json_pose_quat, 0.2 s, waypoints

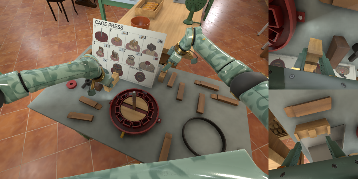R 614 -266 97, 19 29 -94, -83 56 0, 65. L 542 77 67, 29 -20 -94, 57 82 0, 32. Base. Camera 122 -10 592, 57 -8 -82, -13 -99 0
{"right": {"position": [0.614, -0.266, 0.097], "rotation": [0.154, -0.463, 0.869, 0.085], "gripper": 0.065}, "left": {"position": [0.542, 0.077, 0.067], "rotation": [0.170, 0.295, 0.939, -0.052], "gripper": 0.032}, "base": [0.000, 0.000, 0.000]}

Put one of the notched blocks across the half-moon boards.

{"right": {"position": [0.614, -0.267, 0.097], "gripper": 0.064}, "left": {"position": [0.531, 0.059, 0.113], "rotation": [0.185, 0.290, 0.938, -0.037], "gripper": 0.021}}
